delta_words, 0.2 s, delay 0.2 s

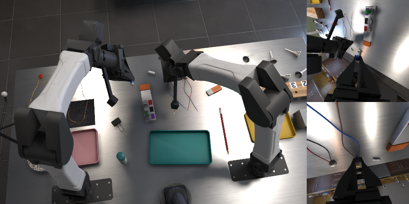R 59 882 468, -17 85 50, -97 -7 -22, 16. L -77 763 403, 57 78 26, -81 58 6, 11. Camera 1751, 0 92 39, 100 0 0

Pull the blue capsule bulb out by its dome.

R right 5 down 3 away 3 tipaway 1 cw 1 tipright 2 open 15 L right 12 down 5 near 65 tipnear 1 cw 9 tipleft 8 close 3
